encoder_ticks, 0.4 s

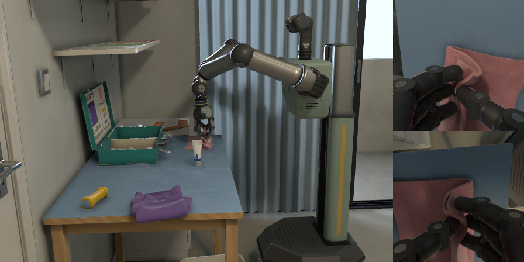R joints 117 16 -122 91 -67 31 -18, 544 -95 848, -9 0 -100, -100 0 9, 3, tips 0 -7 143, 23 4 144, 0 13 147, -23 7 145. L joints 116 14 -121 88 -68 30 -18, 551 86 846, -9 1 -100, 100 -1 -9, 2, tips 0 6 142, 23 -5 144, 0 -13 147, -23 -7 145. Torso joints 588. Base. Camera 581 2034 1352, 1 -97 -24, -100 0 -3
3384,2226,655,3084,1288,2398,1848,3,0,-7,143,23,4,144,0,13,147,-23,7,145,3369,2208,666,3055,1275,2394,1839,2,0,6,142,23,-5,144,0,-13,147,-23,-7,145,588,0,0,2048

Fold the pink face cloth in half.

3356,2197,633,3015,1284,2439,1806,0,0,2,139,23,3,144,0,2,143,-23,3,144,3345,2185,648,2998,1273,2427,1804,0,0,-1,139,23,-5,143,0,-5,144,-23,-5,144,588,0,0,2048
